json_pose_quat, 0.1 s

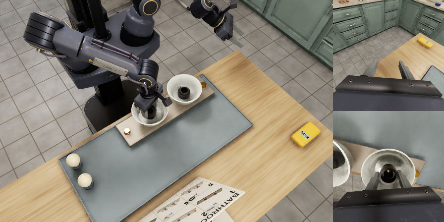R 478 -67 105, 0 0 -100, 31 -95 0, 50. L 461 408 192, 57 57 -59, 70 -71 0, 60. Base. Camera 948 -348 1006, -41 31 -86, 59 80 1
{"right": {"position": [0.478, -0.067, 0.105], "rotation": [0.001, -0.988, -0.155, 0.002], "gripper": 0.050}, "left": {"position": [0.461, 0.408, 0.192], "rotation": [0.172, -0.825, -0.340, -0.417], "gripper": 0.060}, "base": [0.000, 0.000, 0.000]}

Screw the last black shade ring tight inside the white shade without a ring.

{"right": {"position": [0.478, -0.067, 0.091], "rotation": [0.001, -0.988, -0.155, 0.001], "gripper": 0.045}}
